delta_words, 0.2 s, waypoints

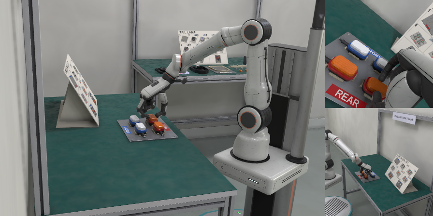R -22 626 1760, 0 100 1, -95 0 -30, 16, tips 24 41 155, 24 92 157, 9 64 89, -15 61 79, -32 59 72. Base. Camera 1459, 1 31 95, 100 -4 0

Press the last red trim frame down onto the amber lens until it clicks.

R up 14 tipaway 0 open 11t499490501i499509499m500498506r500498505l501498504 B500501500
